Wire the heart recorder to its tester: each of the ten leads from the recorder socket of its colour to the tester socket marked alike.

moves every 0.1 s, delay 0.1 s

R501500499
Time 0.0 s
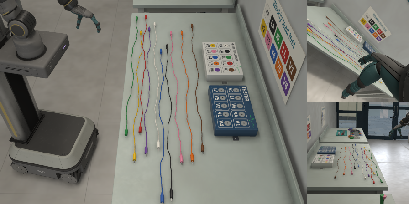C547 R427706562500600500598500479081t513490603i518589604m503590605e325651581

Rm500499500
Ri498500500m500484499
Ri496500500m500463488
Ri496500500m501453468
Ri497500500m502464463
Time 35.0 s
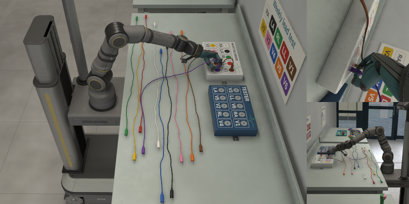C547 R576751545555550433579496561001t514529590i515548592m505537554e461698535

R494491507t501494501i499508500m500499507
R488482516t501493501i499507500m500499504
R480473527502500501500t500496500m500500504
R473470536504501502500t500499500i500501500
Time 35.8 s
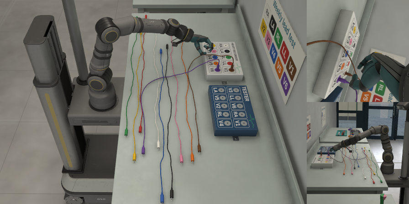C547 R561740565549562439582491557010t514523591i514555591m505537562e451695540

R455499568527509513500
R456500569527509515500
R456500569528509515500
R456501569528509515500
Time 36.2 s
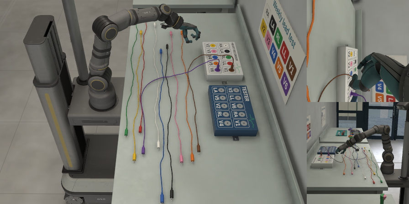C547 R546741588533584457588489545010t514523591i514555591m505537562e450695542

R456501568527510515500
R455501567527510514500
R455502566526510513500
R453502564526510511500
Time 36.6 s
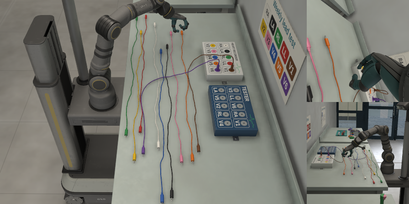C547 R529742614513598485595492531010t514523591i514555591m505537562e453696545

R452502563526510510500
R451502561525510508500
R450502560525510507500e504503511
R450502559525509506500
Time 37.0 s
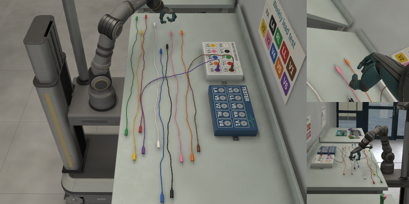C547 R514742632505600508598494519010t514523591i514555591m505537562e454696549

R449503559525509506500
R449503558525509505500
R450507558524509505500
R454512556523508505500
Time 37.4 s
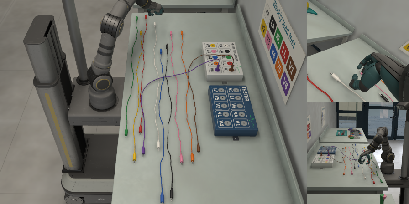C547 R498744652501594534600496508010t514523591i514555591m505537562e455698554

R464524549518506505500
R475533540513504504500
R487536527
R494532517504501501500
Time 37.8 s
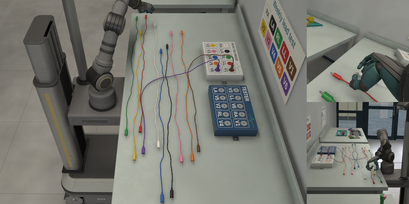C547 R488752667499587549600500502010t514523591i514555591m505537562e458702563

R499523509
R500515505
R501507502
hold
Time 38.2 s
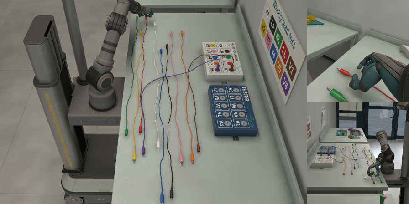C547 R487759670499586550600500501010t514523591i514555591m505537562e459704566

hold
R501500499
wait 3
R501504507t500502500i500498501
R501509515t500502499i500498499
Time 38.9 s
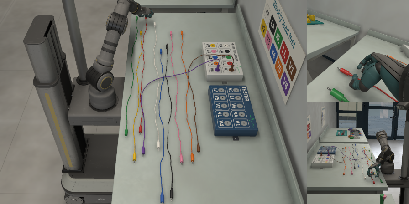C547 R487759670499586550600500501010t514523591i514555591m505537562e459704566

R501513520500501500500t500502500i500499500
R501515519t500502499i500497499
R500515514t500501500i500500501
R501515508t500501499i500498499
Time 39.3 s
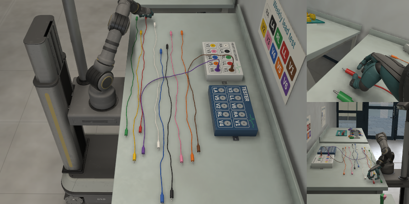C547 R487764676500587550600500501006t515526590i515553591m505537562e461709573

R500511504500500500500t500500501i500498500
R501506501t500503500i501495500
hold
Rt500503500i501496500
